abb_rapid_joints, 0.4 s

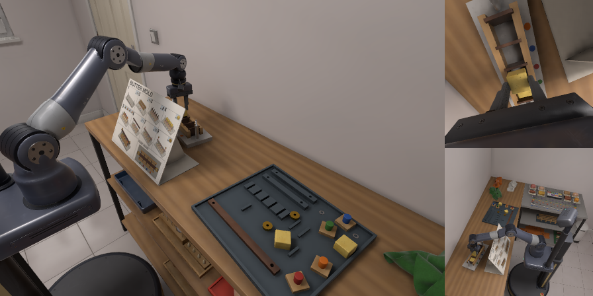R joints -16 64 39 0 76 -63, 672 173 104, 0 0 -100, -98 19 0, 41. Torso joints 575. Base. Camera 70 -800 649, 55 61 -57, 74 -67 0
MoveAbsJ [-15.7,64.1,39.5,0.0,76.4,-63.4], vmax, fine, tool0;
g_MoveTo 40.5;
Set_torso [574.9];
Set_base [0.0,0.0,0.0];

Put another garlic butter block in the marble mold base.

MoveAbsJ [-15.8,65.5,40.6,0.0,73.9,-63.4], vmax, fine, tool0;
g_MoveTo 38.6;
Set_base [0.0,-0.2,0.0];
